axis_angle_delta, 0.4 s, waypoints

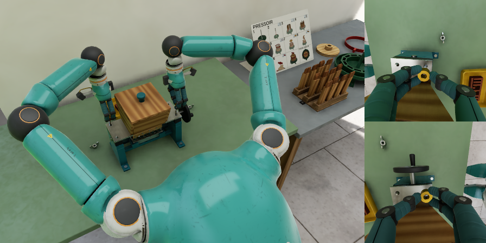R 461 -118 197, -7 -1 -100, -100 0 7, 11, tips 0 -15 146, 12 13 147, -12 13 146. L 531 134 195, -7 1 -100, 100 -1 -7, 12, tips 0 15 145, 12 -14 146, -12 -14 146. Base. Camera -283 274 921, 62 -35 -70, -49 -87 -1

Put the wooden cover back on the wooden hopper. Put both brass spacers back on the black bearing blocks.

right position: -0.4 1.1 -0.2; rotation: 0.95 0.31 0.06 0.3; gripper: 0.0; thumb: 0.0 0.9 -0.3; index: 0.0 -0.8 -0.3; middle: 0.0 -0.5 -0.2
left position: -0.1 0.0 -0.1; gripper: 0.0; thumb: 0.0 -0.7 -0.3; index: 0.0 0.6 -0.2; middle: 0.0 0.6 -0.2
base: 0.0 0.0 0.0
